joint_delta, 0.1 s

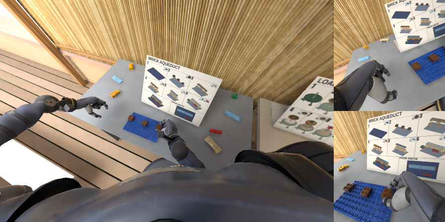R joints -27 5 -36 124 -34 -48 86, 358 0 789, 35 60 -72, 86 -51 0, 14, tips 16 27 124, 15 68 125, 6 45 62, -10 43 56, -22 41 51. L joints 41 73 -63 98 104 -39 -18, 478 310 833, -16 -28 -95, -86 52 -1, 28, tips 15 -17 124, 15 -77 125, 6 -43 74, -9 -40 66, -21 -39 60. Torso joints 690. Base. Head -8 60. Camera 116 -9 1384, 50 -7 -87, -14 -99 0

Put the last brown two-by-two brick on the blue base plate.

R517524485477492505544486t500515496i502484496m500500500r499500500l501499501 L500501500500501500499501t500500500i500500500m500500500r500500500l501500500 B500500500 E500500
